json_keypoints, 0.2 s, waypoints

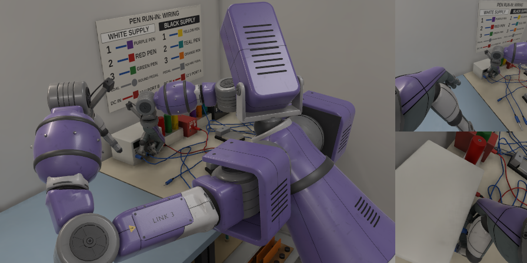R 680 -96 825, 13 49 -86, -6 -86 -50, 2, tips 14 35 106, 18 59 109, 6 45 62, -10 43 56. L 451 232 1077, -8 -49 -87, -99 17 0, 96, tips 15 12 123, 21 -106 124, 4 -106 125, -13 -107 122. Base. Camera -260 741 1456, 58 -71 -40, -79 -62 -5
{"right": {"points": [664.0, -155.1, 928.7, 680.6, -86.6, 830.9, 679.1, -105.9, 819.7], "thumb": [14.0, 34.9, 105.5], "index": [18.0, 59.0, 108.8], "middle": [6.5, 45.5, 62.4], "ring": [-10.0, 43.2, 55.7]}, "left": {"points": [461.5, 290.4, 1181.0, 394.2, 241.5, 1076.8, 508.4, 221.6, 1077.0], "thumb": [15.1, 12.0, 123.1], "index": [21.1, -105.7, 124.2], "middle": [4.0, -106.2, 125.3], "ring": [-12.5, -106.9, 121.5]}, "base": [0.0, 0.0, 0.000]}

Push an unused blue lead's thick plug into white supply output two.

{"right": {"points": [663.6, -155.7, 928.7, 679.7, -86.4, 831.3, 678.1, -107.2, 819.3], "thumb": [14.0, 32.9, 105.5], "index": [18.1, 60.0, 107.9], "middle": [6.5, 45.5, 62.3], "ring": [-10.0, 43.2, 55.8]}, "left": {"points": [461.6, 290.6, 1180.9, 394.2, 241.7, 1076.8, 508.5, 221.8, 1076.9]}, "base": [-0.2, 0.0, 0.000]}
